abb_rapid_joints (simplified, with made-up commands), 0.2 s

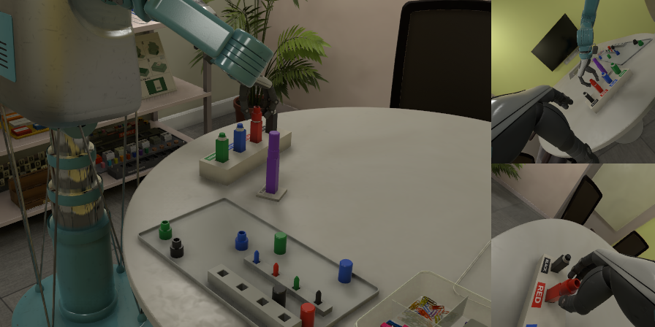R joints 32 66 -61 130 15 -76 85, 389 -298 125, 0 -1 -100, 96 -29 0, 35, tips 15 21 124, 21 72 125, 3 71 125. L joints 62 25 -60 88 90 -60 -41, 479 -11 234, 1 -26 -97, -4 97 -26, 96, tips 15 12 123, 21 -106 124, 4 -106 125. Torso joints 351. Base. Camera -721 -1360 747, 64 63 -45, 71 -70 2
T_ROB_R: MoveAbsJ [32.1,66.1,-61.1,130.3,15.5,-76.4,84.8], v10, fine, tool0;
T_ROB_R: g_MoveTo 35.4;
T_ROB_R: Set_thumb [14.7,21.2,124.2];
T_ROB_R: Set_index [21.5,71.9,125.1];
T_ROB_R: Set_middle [3.4,71.5,125.5];
T_ROB_L: MoveAbsJ [61.5,24.5,-59.8,88.1,90.2,-59.6,-41.2], v10, fine, tool0;
T_ROB_L: g_MoveTo 96.0;
T_ROB_L: Set_thumb [15.2,12.0,123.1];
T_ROB_L: Set_index [21.2,-105.7,124.2];
T_ROB_L: Set_middle [4.1,-106.2,125.3];
Set_torso [351.4];
Set_base [0.0,0.0,0.0];

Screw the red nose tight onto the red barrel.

T_ROB_R: MoveAbsJ [36.7,76.1,-66.2,127.1,26.0,-47.5,58.5], v200, fine, tool0;
T_ROB_R: g_MoveTo 35.8;
T_ROB_R: Set_thumb [15.4,21.3,124.2];
T_ROB_R: Set_index [21.4,71.8,125.1];
T_ROB_R: Set_middle [4.4,72.5,125.5];
T_ROB_L: MoveAbsJ [61.6,24.5,-59.8,88.2,90.2,-59.7,-41.1], v10, fine, tool0;
Set_torso [350.5];
Set_base [-0.2,-0.1,0.0];
